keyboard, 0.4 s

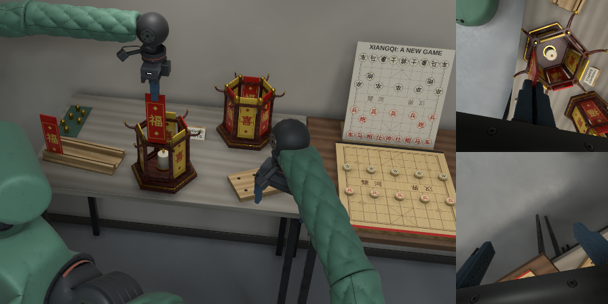R 169 957 983, 0 100 0, -86 0 51, 110. L -169 904 1367, 0 100 0, 14 0 99, 3. Base. Camera 1256, 3 63 78, 100 -4 0

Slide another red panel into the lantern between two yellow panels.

L> f7 x3
